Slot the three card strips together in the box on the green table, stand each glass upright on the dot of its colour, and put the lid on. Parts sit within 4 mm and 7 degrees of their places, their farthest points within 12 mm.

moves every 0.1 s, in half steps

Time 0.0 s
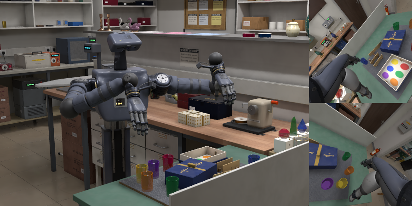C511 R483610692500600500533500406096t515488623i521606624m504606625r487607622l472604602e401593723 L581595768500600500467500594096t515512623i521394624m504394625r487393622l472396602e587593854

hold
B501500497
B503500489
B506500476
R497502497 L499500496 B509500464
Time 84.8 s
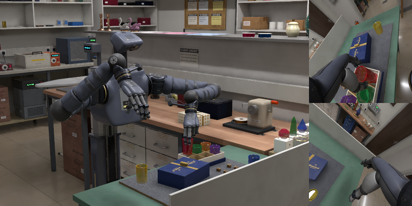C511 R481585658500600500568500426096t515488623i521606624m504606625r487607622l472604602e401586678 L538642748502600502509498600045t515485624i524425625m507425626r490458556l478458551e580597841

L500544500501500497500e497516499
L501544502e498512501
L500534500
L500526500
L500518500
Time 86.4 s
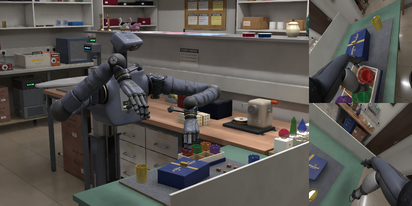C511 R481585658500600500568500426096t515488623i521606624m504606625r487607622l472604602e402586678 L539647747503600502508498600064t515494625i524415626m507414626r490459558l478459552e580599841

L566472476500486500500r500501504l501503504
L587486469499482503500r500500503l501502505
L596494466499482503500r500500502l500500503
L597498467498482501500r500500502l500499503
L596498466498480501500r500500502e502492487
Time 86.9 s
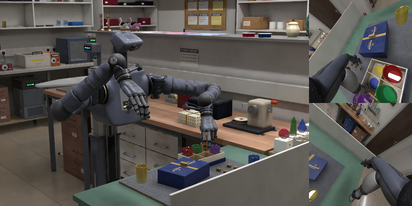C511 R481585658500600500568500426096t515488623i521606624m504606625r487607622l472604602e402586678 L561643739501600502493498600076t515499624i524407625m507407626r490460563l478460558e580596841

L596498466498480501500r500500502
L596498466499480498500r500500502l501501501
L594500466499480498500
L594500466498480501500
L592502467498482501500
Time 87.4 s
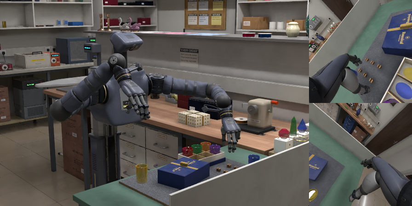C511 R481585658500600500568500426096t515488623i521606624m504606625r487607622l472604602e401586678 L587643730500600501475499597076t515499624i524407625m507407626r490460565l479461560e580596833

L591502470497482499500
L591502470497482499500e497498456
L585504470497482499500e496496453
L573508474499484498500e494498453
L551512482499490498500
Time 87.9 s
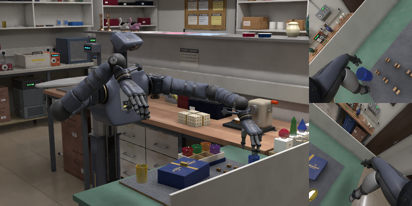C511 R481585658500600500568500426096t515488623i521606624m504606625r487607622l472604602e401586678 L610645722500600500460500592076t515499624i524407625m507407626r490460565l479461560e579596822

L528512490499494498500
L511508496
hold
L498500501500500500500
hold
L500502500t500496500i499504500m500504500
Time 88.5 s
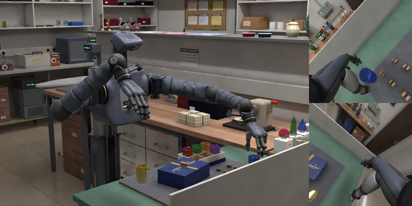C511 R481585658500600500568500426096t515488623i521606624m504606625r487607622l472604602e401586678 L613646721500600500458500591076t515499624i524407625m507407626r490460565l479461560e578597819

L500510500t500495500i499505500
L497520499m500504500
L497526499t499496500i500505500m500505500
L499528498t499496500i500504500m500505500
L500524500t500496500i500505500m500505500
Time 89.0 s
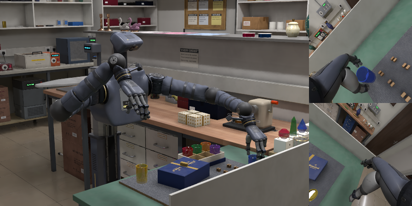C511 R481585658500600500568500426096t515488623i521606624m504606625r487607622l472604602e401586678 L613651720500600500458500591063t515493625i523415625m507414626r490460565l479461560e578599818

L500520500t500496500i500505500m500505500
L500512500t500496500i500505500m500506500
Lt500496500i500505500m500506500
Lt500496500i500505500m500506500
Lt500496500i500505500m500506500
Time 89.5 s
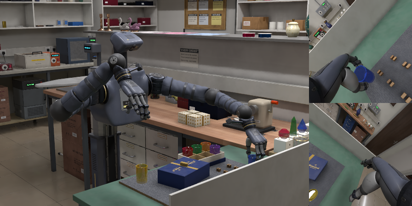C511 R481585658500600500568500426096t515488623i521606624m504606625r487607622l472604602e401586678 L613654720500600500458500591050t515487624i523422626m506422626r490460565l479461560e578600818

Lt500496500i500505500m500506500
Lt500501500i500505500m500500499
Lt500497500i500501500m500502499
Lt500492499i500502499m500504498r500499499l500500498
Lt501486498i500504499m500507498r500500497
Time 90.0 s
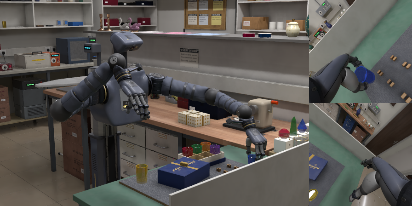C511 R481585658500600500568500426096t515488623i521606624m504606625r487607622l472604602e401586678 L613654720500600500458500591047t515487625i524425626m507425625r490460565l479461559e578600818

Ll501500497
Li499506499r500500497l501499497
L500496500m499507499r500500497
L498482501l501500498
L497464503r500500497l500500498
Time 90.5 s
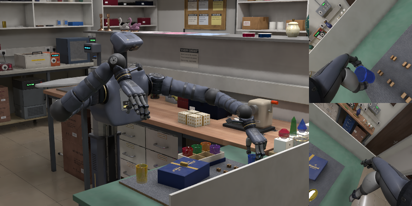C511 R481585658500600500568500426096t515488623i521606624m504606625r487607622l472604602e401586678 L613653720500600500458500591045t515485624i523425625m506425625r490460561l479460555e578600818

L489440506500504500500
L477424513501506502500r500499497l500500498
L455420523500512500500e512464538
L437430531500518500500l500499498e511466549
L421448539501524502500
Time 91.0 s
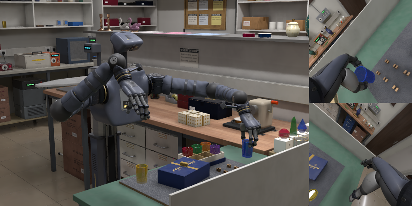C511 R481585657500600500568500426096t515488623i521606624m504606625r487607622l472604602e401586678 L604635725500600500465500594045t515485624i523425625m506426626r490459558l479460553e580592826

L411466542501526502500t500488499r499499499
L408482546500526500500
L406494546501526502500r500499499l500499499
L406500546501526502500
L407502544501528502500e498496541
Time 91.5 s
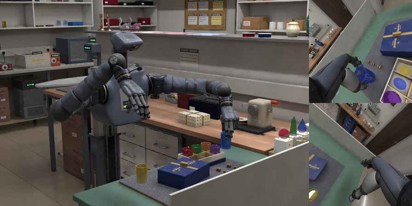C511 R481585658500600500568500426096t515488623i521606624m504606625r487607622l472604602e402586678 L580630737500600500488500599045t515485624i523425625m506426626r490458556l478459551e581592840

L409504543501526502500t499488498r500498499
L413508542501524502500
L433520532501520502500
L456532520501514502500
L478540510
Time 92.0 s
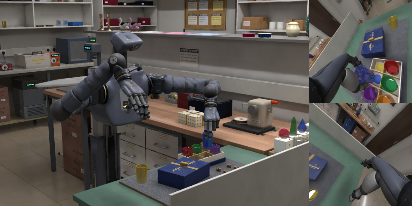C511 R481584658500600500568500426096t515488623i521606624m504606625r487607622l472604602e402586678 L561634746500600500508500600045t514485624i523425625m506426626r490457556l478458551e580593848

L492536503
L500522500
hold
hold
hold
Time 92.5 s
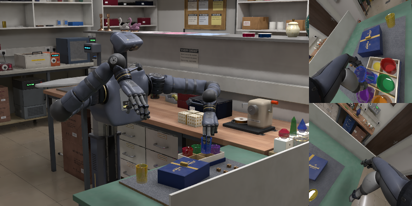C511 R481585658500600500568500426096t515488623i521606624m504606625r487607622l472604602e402586678 L560639746499600500508500600045t514485624i523425625m506426626r490457556l478458551e580595849

L497510499501500496500
L496522495502500493500
L497538497502500495500
L499544498501500497500
L500544500
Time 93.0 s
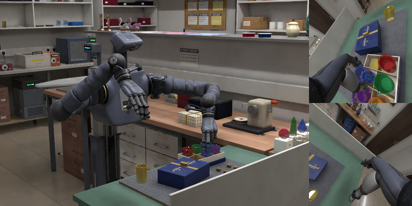C511 R481585658500600500568500426096t515488623i521606624m504606625r487607622l472604602e401586678 L560648746503600501508498600045t514485624i523425625m506426626r490457556l478458551e579597847

L500538500
L498528501
L498518501t501488499m501507498
hold
L500502500
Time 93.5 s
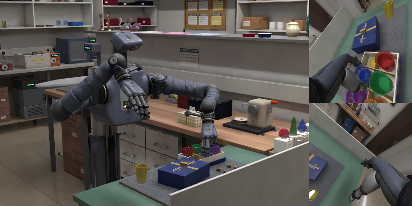C511 R481585658500600500568500426096t515488623i521606624m504606625r487607622l472604602e401586678 L560653746503600501508498600045t514486624i523426625m507426625r490457556l478458551e579600847

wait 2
L500502500t501490499i500504500m499505499
Lt500497500i500501500m500502500
Lt500501500i500499500m500499500
L500500500t500502500i500498500m500498500
L500484500t500503500i500496500m500496500e503488501
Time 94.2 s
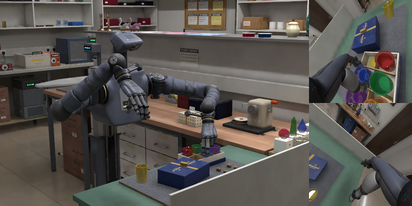C511 R481585658500600500568500426096t515488623i521606624m504606625r487607622l472604602e401586678 L560653746503600501508498600049t515488624i523424625m507424626r490457556l478458551e579600847

L497464499t500504500i500495500m500496500e504480499
L483456489500502500500t500511500i500487500m500487500r500502504l500501504e505482485
L463460475500506500500t500511500i500486500m500485500l500501503
L438472458500510500500t500507500r500502507l501502506
L423484445500510500500r500501504l500500503
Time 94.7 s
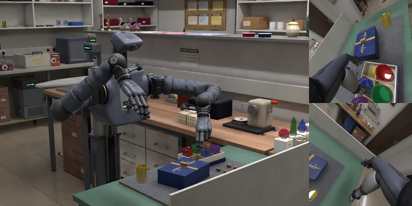C511 R481584658500600500568500426096t515488623i521606624m504606625r487607622l472604602e402586678 L550644739503600501513499599076t514499624i524408625m507408626r490459561l478460556e580597840

L415492439500510500500r500500504l500500503
L415496439500512500500r500500502l500500502
L415498439499512503500r500500502e487506409
L415498441499512503500r500500502
L415498441498510501500l501500501
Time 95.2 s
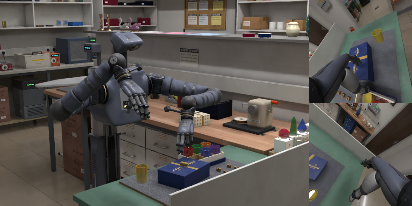C511 R481585658500600500568500426096t515488623i521606624m504606625r487607622l472604602e401586678 L528643723502600501524499597076t514499624i524408625m507407626r490459565l478460558e577599816

L413500440498510501500r500501501
L415500439498512501500t501500500r500501501
L415500441500512500500l500501501e461500416
L418500442501510502500
L418500444499510503500
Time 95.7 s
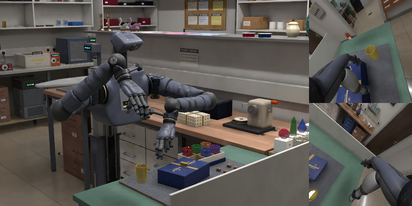C511 R481585658500600500568500426096t515488623i521606624m504606625r487607622l472604602e402586678 L505643707501600501533499594076t515499624i524408625m507407626r490460566l479461560e567601792

L418502444498512501500
L421504445498512501500
L426504448498510501500
L433506454498508501500e448498449
L452510468
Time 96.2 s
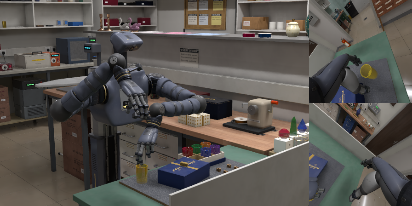C511 R481585657500600500568500426096t515488623i521606624m504606625r487607622l472604602e402586678 L485645694501600500542500591076t515499624i524408625m507407626r490460566l479461560e552602775

L474512482500504500500
L492510494
hold
hold
hold
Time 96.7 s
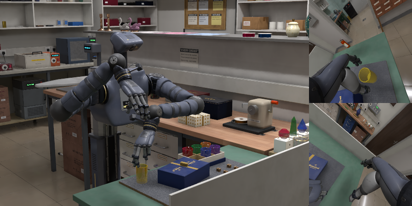C511 R481585658500600500568500426096t515488623i521606624m504606625r487607622l472604602e402586678 L483646692501600500543500590076t515499624i524408625m507407626r490460566l479461560e549602773

L499510498499498503500t500496500i500504500m500504500
L501520497i500505500
L501526497t500496500i500505500m500505500
L502526499t500496500i500505500m500505500
L500524500t500496500i500505500m500505500
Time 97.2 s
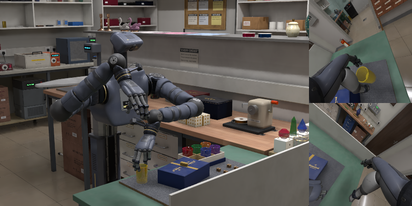C511 R481585658500600500568500426096t515488623i521606624m504606625r487607622l472604602e402586678 L483652692500600500542500591065t515494624i523414625m507413626r490460566l479461560e548605773

L500520500t500496500i500505500m500505500
L498512501t500496500i500505500m500505500
Lt500496500i500505500m500505500
Lt500496500i500505500m500505500
Lt500496500i500505500m500506500
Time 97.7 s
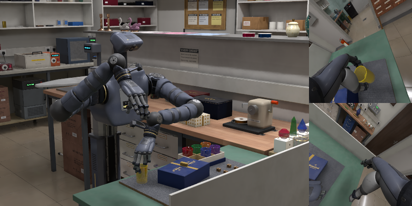C511 R481585658500600500568500426096t515488623i521606624m504606625r487607622l472604602e401586678 L483654692500600500542500591053t515489624i523421625m507420626r490460566l479461560e548607773

Lt500496500i500505500m500506500
Lt500496500i500505500m500506500
Lt500501500i500502500m500503500
Lt500496500m500502499
Lt500490499i500502499m499503498r500500498l500499498
Lt500486498i500504499m499504498r500500497l501500497
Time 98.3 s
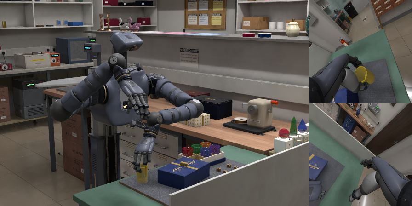C511 R481585658500600500568500426096t515488623i521606624m504606625r487607622l472604602e402586678 L483654692500600500542500591046t515486625i524425625m507425625r490460566l479461559e548607773

Lm500505498l501499497
L500496500i499506500m500507499r500500497l501499497
L501480502t501489499m500508499r500500497
L503460503i499507499l500500498
L517440511500496500500r500500497l500500498
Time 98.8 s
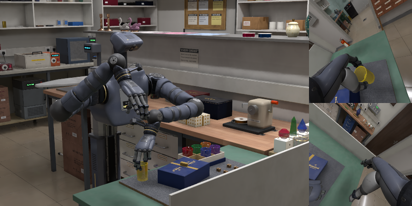C511 R481585657500600500568500426096t515488623i521606624m504606625r487607622l472604602e402586678 L483651692500600500542500591044t515485624i524426626m506425626r491460561l479460555e549605773

L534426524500494500500
L557432539500492500500t501487498i500505499m500506498r500500497l500499498e551462537
L574448552500490500500e562470554
L585468559500486500500e565482568
L588480562501486502500i499505499r499499499l500499498e561490576
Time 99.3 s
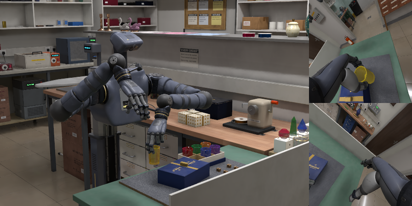C511 R481585658500600500568500426096t515488623i521606624m504606625r487607622l472604602e401586678 L499635703500600499534501594044t515485624i524426625m506426626r491460558l479459552e562597785

L588488562503486501500
L588494562502486499500
L588498562502488499500r500499499
L588500562500488500500
L587500560500486500500
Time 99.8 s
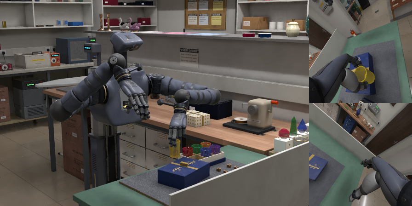C511 R481585658500600500568500426096t515488623i521606624m504606625r487607622l472604602e401586678 L523634719499600499522501598044t515485624i524426625m506426626r490459557l478458551e575597808

L585500561502486499500r500498499e525492589
L585500559502488499500e522486592
L580502556500488500500
L568508548500490500500
L553514536502492499500
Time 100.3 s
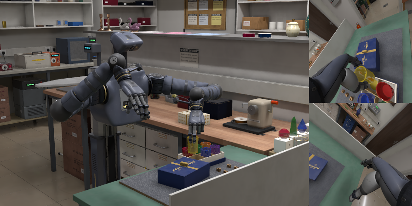C511 R481585658500600500568500426096t515488623i521606624m504606625r487607622l472604602e402586678 L544634734499600499511501599044t515485624i524426625m506426625r490457556l478458551e580596831

L530526519502494499500
L508532506
L500522500
hold
L500500500
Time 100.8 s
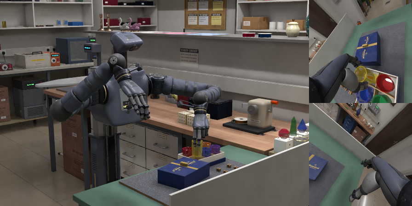C511 R481585657500600500568500426096t515488623i521606624m504606625r487607622l472604602e402586678 L548640736500600500508500600044t515485624i524426625m506426625r490457556l478458551e580598835

hold
L500502500
L499512498
L499526496
L499538496
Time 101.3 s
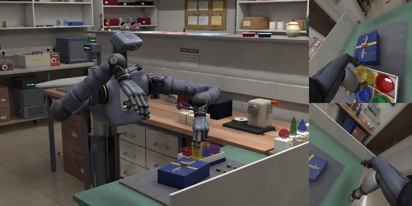C511 R481585658500600500568500426096t515488623i521606624m504606625r487607622l472604602e402586678 L548644736500600500508500600044t515485624i524426625m506426625r490457556l478458551e580599835

L499544498
L498540501
L498532501
L500522500
L500516500
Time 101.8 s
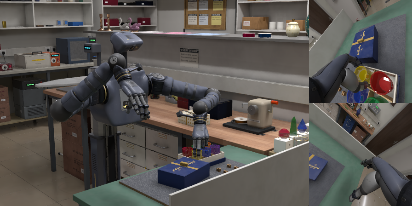C511 R481585658500600500568500426096t515488623i521606624m504606625r487607622l472604602e402586678 L548653736500600500508500600044t515485624i524426625m506426625r490457556l478458551e579604835

L500508500
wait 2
L500502500t500494500i500503500m500503500
Lt500501500i500501500m500501500
Lt500502500i500498500m500498500
L500500500t500502500i500497500m500497500
L500486500t500503500i500496500m500496500
L499464498500502500500t500505500i500493500m500492500r500501502l500501501
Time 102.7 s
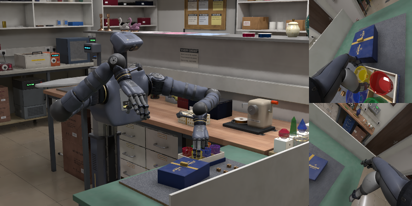C511 R481585658500600500568500426096t515488623i521606624m504606625r487607622l472604602e402586678 L548652736500600500508500600050t515488624i524423625m506423626r490457556l478458551e579604835

L494448489500506500500t500503500m500494500r500503503l501503503e506474487
L487442475500512500500t500501500i500495500r500502506l501502505e506468468
L477454449500522500500t500499500r500501504l500501504
L469472426500530500500r500500503l500500503
L464488417500534500500t500499500r500500502l500500503
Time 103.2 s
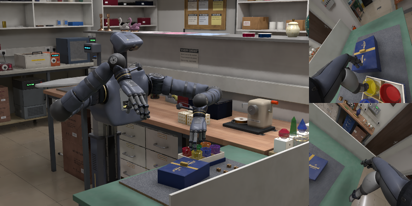C511 R481584658500600500568500426096t515488623i521606624m504606625r487607622l472604602e401586678 L543641726500600500523500597059t515491624i524417625m506417626r490459561l478461556e579598823

L461494416500534500500r500500502
L461498416500536500500r500500502
L462500418498536501500r500500502l500500502
L465504426498532501500r500500502
L470508434500528500500r500500502
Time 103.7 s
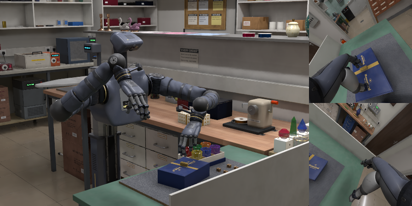C511 R481585658500600500568500426096t515488623i521606624m504606625r487607622l472604602e402586678 L533640704499600500553500585058t515490624i524417625m506417626r490459565l478461559e571600799

L479512454499520498500
L489514476497510499500
L495510493498504501500
hold
hold
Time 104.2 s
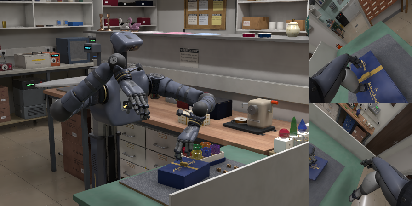C511 R481585658500600500568500426096t515488623i521606624m504606625r487607622l472604602e402586678 L530643697499600500561500579058t515490624i524417625m506417626r490460566l478461559e566602791

L500500500
Lt500495500i500504500m500505500
L500504500i500505500
L502510499499500498500t500495500i500505500m500505500
L502512499t500496500i500505500m500506500
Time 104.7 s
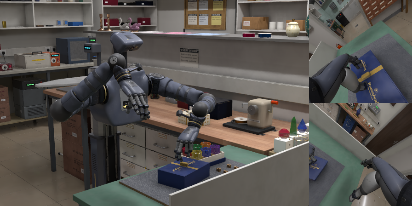C511 R481585658500600500568500426096t515488623i521606624m504606625r487607622l472604602e401586678 L530644697500600500561500579049t515486624i524421625m506422626r490460566l478461559e566602791

L500512500t500496500i500505500m500506500
L500514500t500496500i500505500m500506500
L500514500t500496500i500505500m500506500
L500514500t500496500i500505500m500506500e500500500
L500514500t500496500i500505500m500506500
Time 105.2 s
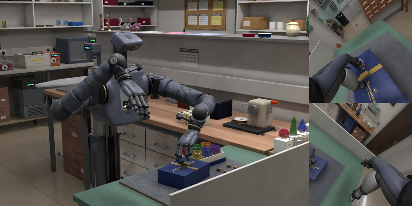C511 R481585658500600500568500426096t515488623i521606624m504606625r487607622l472604602e401586678 L530648697500600500561500579036t515480624i524429625m506431626r490460566l478461559e566603791

L503512501t500496500i500505500m500506500
L501512502t500496500i500505500m500506500
L500510500t500496500i500505500m500506500
L500510500t500495500i500505500m500506500
Lt500495500i500505500m500506500
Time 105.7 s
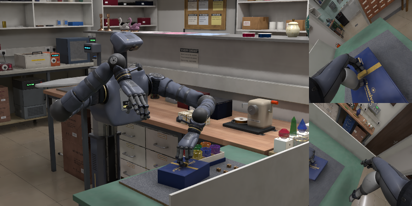C511 R481585658500600500568500426096t515488623i521606624m504606625r487607622l472604602e401586678 L530651697500600500561500579022t516474624i524436625m506439626r490460566l478461559e565605792

Lt499495500i500505500m500501499
Lt499495500i500505500
Lt500495500i500505500
Lt500495500i500506500
Lt500496499i499503499m500502500
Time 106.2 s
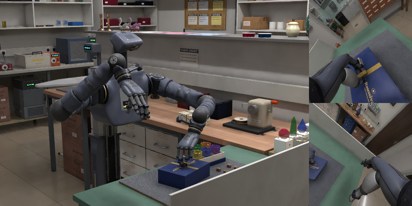C511 R481585658500600500568500426096t515488623i521606624m504606625r487607622l472604602e401586678 L531651697500600500561500579013t515469625i524442626m506440625r490460566l478461559e565605792

Lt501490497i498505498m500505499r500500498l501500498
Lt502483494i498507496m500507497r500500497
Lt502482494i498508497m499507497l501500497
Lt502482494i499510496m499508496r500500497
Lr500500497l501500498
L500498500l500500498
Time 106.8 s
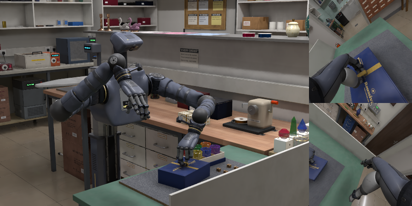C511 R481585658500600500568500426096t515488623i521606624m504606625r487607622l472604602e401586678 L531651697500600500561500579010t515467624i524442625m506442625r490460562l479461556e565605792

L500484500m500508497r500500497l500500498
L501462502
L502436506r499500497l500499498
L505416515
L514412533500504500500
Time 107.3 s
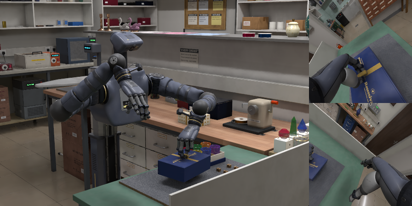C511 R481585657500600500568500426096t515488623i521606624m504606625r487607622l472604602e401586678 L531639699500600500561500579010t515468624i525443625m507442625r490460558l479460553e567600792

L523418553500506500500r500499499l500499498e531458538
L532436571500508500500
L536454583502510499500
L539472590503510501500r500499499l500499499
L542484593501510502500
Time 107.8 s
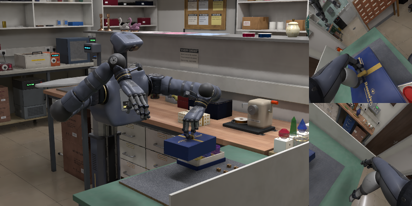C511 R481585658500600500568500426096t515488623i521606624m504606625r487607622l472604602e402586678 L538624715501600500566500575010t515468624i525443625m507442625r490459557l478459551e576593808

L542496593500512500500e524504591
L540502594502512499500r500498499e519498589
L539504592503510501500
L539508590503510501500
L536512583500510500500
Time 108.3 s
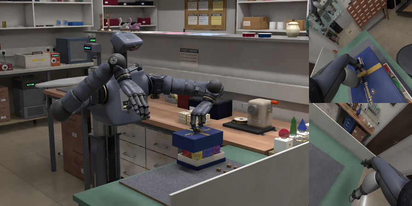C511 R481585658500600500568500426096t515488623i521606624m504606625r487607622l472604602e401586678 L550624742501600500574500568010t515468624i525443625m507442625r490457556l478458551e580594832

L532518571500508500500
L521522546503506501500
L510524522
L504514505
L500504500
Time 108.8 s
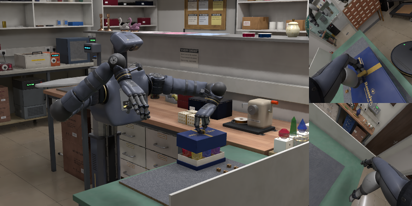C511 R481585658500600500568500426096t515488623i521606624m504606625r487607622l472604602e401586678 L555629752500600500576500564010t515468624i525443625m507442625r490457556l478458551e580596842

hold
hold
L498504501497498497500
L496510499492496496500
L497520499495496498500
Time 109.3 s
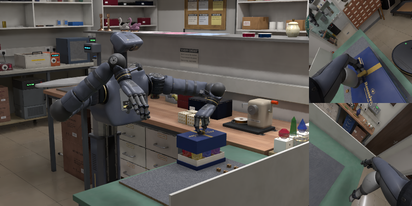C511 R481585658500600500568500426096t515488623i521606624m504606625r487607622l472604602e401586678 L555630752502600498576500565010t515468624i525443625m507442625r490457556l478458551e580597844

L499526498
L500532500
L500532500
L500524500
L500516500t503483495m499509496
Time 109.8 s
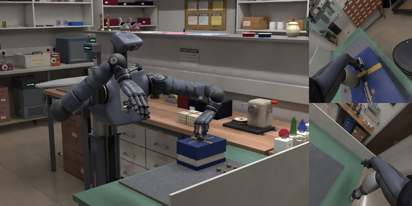C511 R481585658500600500568500426096t515488623i521606624m504606625r487607622l472604602e401586678 L555638752502600498575500566010t515468624i525443625m507442625r490457556l478458551e579600845

L498512501
L498512501
L501518502
L501522502500500500500
L500524500e499502504
